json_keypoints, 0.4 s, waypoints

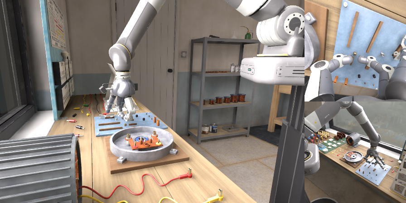R 635 63 32, -1 0 -100, 72 -69 0, 12, tips 0 -19 158, 30 125 157, 0 16 161, -30 124 157. Base. Camera 339 792 286, 23 -95 -22, -97 -23 0
{"arm": {"points": [635.9, 63.3, 152.3, 623.5, 74.3, 32.3, 646.6, 52.2, 32.2], "thumb": [0.0, -18.9, 157.9], "index": [30.3, 124.6, 156.6], "middle": [0.0, 16.5, 160.7], "ring": [-30.3, 124.5, 156.9]}, "base": [0.0, 0.0, 0.000]}

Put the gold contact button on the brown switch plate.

{"arm": {"points": [634.9, 63.4, 131.0, 622.5, 74.3, 11.1, 645.8, 52.0, 11.0], "thumb": [0.0, -19.6, 158.5], "index": [30.3, 124.6, 156.5], "middle": [0.0, 16.6, 160.6], "ring": [-30.3, 124.1, 157.5]}, "base": [0.1, 0.0, 0.000]}
